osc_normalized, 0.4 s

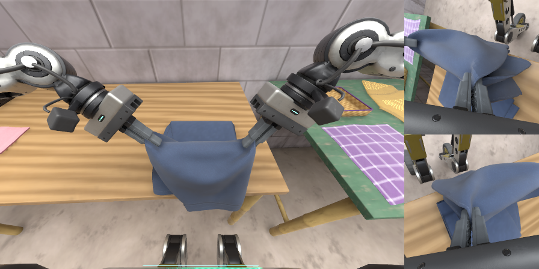R 312 -109 992, -15 48 -87, 9 88 47, 5. L 314 112 991, -13 -67 -73, -11 74 -66, 4. Base. Head 0 48. Camera 119 0 1235, 67 0 -74, 0 -100 0

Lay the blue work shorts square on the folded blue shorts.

[0.000, 0.000, 0.000, 0.000, 0.000, 0.000, 1.00, 0.000, 0.000, 0.000, 0.000, 0.000, 0.000, 1.00, 0.114, 0.000, 0.000, 0.000, 0.000]
